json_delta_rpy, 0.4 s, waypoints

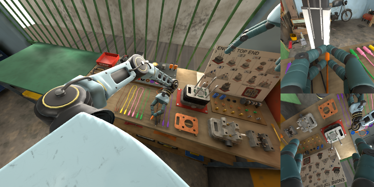R 549 -25 1228, 0 0 -100, 0 100 0, 112, tips 19 -66 131, 19 66 131, -19 66 131, -19 -66 131. L 339 152 869, -94 -14 -31, -15 99 0, 0, tips 19 4 132, 19 -7 132, -19 -9 131, -19 8 131. Base. Head 43 54. Camera 110 51 1399, 43 40 -81, 68 -74 0

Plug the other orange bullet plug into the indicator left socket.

{"right": {"position": {"x": -0.6, "y": 0.0, "z": 0.5}}, "left": {"position": {"x": 72.4, "y": 21.5, "z": 59.6}, "rotation": {"roll": 4.5, "pitch": -27.3, "yaw": 2.6}, "grip": 0.01, "thumb": {"thumb_x": 0.0, "thumb_y": -8.7, "thumb_z": -4.2}, "index": {"index_x": 0.0, "index_y": 11.5, "index_z": -5.5}, "middle": {"middle_x": 0.0, "middle_y": 9.0, "middle_z": -4.0}, "ring": {"ring_x": 0.0, "ring_y": -8.5, "ring_z": -4.0}}, "base": {"forward": 0.0, "left": -0.1, "turn_left": 0.0}}
